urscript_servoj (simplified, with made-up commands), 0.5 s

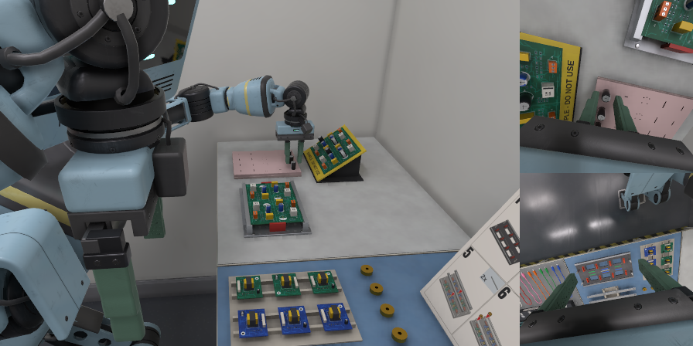R joints 47 128 29 102 140 -114 30, 317 -385 347, 0 0 -100, 0 100 0, 110. L joints 132 54 -87 74 -89 98 -70, 605 424 51, 1 -1 -100, -100 0 -1, 27. Torso joints 256. Base. Camera 392 -643 570, 9 88 -47, 100 -10 1
right: servoj([0.8242, 2.2315, 0.5140, 1.7860, 2.4516, -1.9888, 0.5315])
right: rq_move(0)
left: servoj([2.3004, 0.9416, -1.5192, 1.2935, -1.5457, 1.7051, -1.2162])
left: rq_move(192)
set_torso([0.256])
set_base([0.000, 0.000, 0.0000])

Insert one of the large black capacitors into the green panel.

right: servoj([0.8244, 2.2320, 0.5144, 1.7851, 2.4521, -1.9894, 0.5313])
left: servoj([2.3087, 0.9445, -1.5609, 1.2972, -1.5315, 1.6724, -1.2163])
left: rq_move(203)
